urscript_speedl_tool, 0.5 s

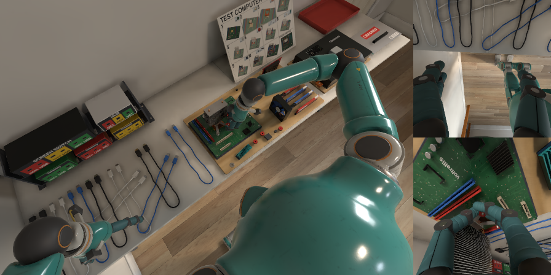R 59 745 417, -27 96 1, 3 2 -100, 0, tips 0 -13 144, 12 -7 141, -12 13 147. L -275 578 -11, 0 100 0, 81 0 58, 126, tips 0 75 145, 12 -74 147, -12 -74 147. Base. Camera 795, -5 90 43, 100 5 0

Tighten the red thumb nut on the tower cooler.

speedl(in_tool([-0.001, 0.002, -0.001, 0.14, 0.01, 0.48]), a=5) # right
rq_move(255) # right
set_thumb([0.000, 0.003, -0.004]) # right
set_index([0.000, -0.003, -0.002]) # right
set_middle([0.000, -0.005, -0.003]) # right
speedl(in_tool([0.000, 0.000, 0.000, 0.00, 0.00, 0.00]), a=5) # left
rq_move(0) # left
set_thumb([0.000, 0.000, 0.000]) # left
set_index([0.000, 0.000, 0.000]) # left
set_middle([0.000, 0.000, 0.000]) # left
set_base([0.000, 0.000, 0.000])
